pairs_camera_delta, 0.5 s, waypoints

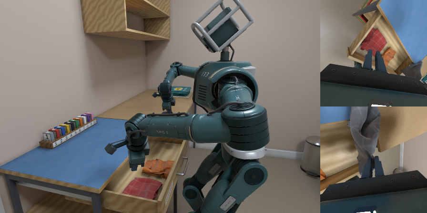R 63 38 1282, 16 70 70, 23 -72 66, 8. L -96 216 717, -14 76 63, -20 -65 73, 10. Base. Camera 1303, -2 -96 -27

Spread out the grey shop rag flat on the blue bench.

R: position x=+0 y=+0 z=+0 rotation rx=-0.1 ry=+0.0 rz=+0.0 grip=-4 | L: position x=+0 y=+0 z=+0 | base forward=+0 left=+0 turn_left=+0.0
